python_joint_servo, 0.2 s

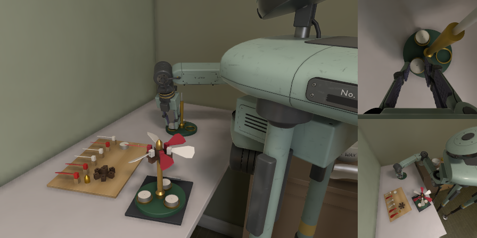R joints 64 108 -82 114 -90 98 110, 701 -112 909, 18 -32 -93, -87 -49 0, 34. Torso joints 589. Base. Camera -108 551 1362, 70 -60 -39, -65 -76 1
arm.servo_j([1.125, 1.891, -1.425, 1.993, -1.576, 1.704, 1.921])
arm.gripper.move(0.034)
torso.move(0.589)
base.move(0.000, 0.000, 0.000)

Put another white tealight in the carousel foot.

arm.servo_j([1.127, 1.886, -1.434, 1.999, -1.585, 1.696, 1.925])
arm.gripper.move(0.031)
